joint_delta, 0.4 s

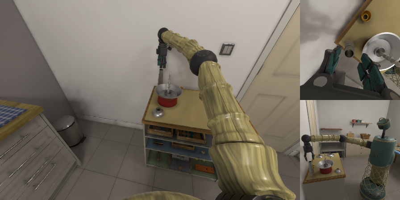R joints 108 29 64 31 113 95 -81, 1000 -477 270, -1 1 -100, -99 17 1, 58. Torso joints 568. Base. Camera 132 -32 630, 74 -29 -61, -36 -93 0

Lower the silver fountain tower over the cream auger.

R491499499498496487499500 B500500500
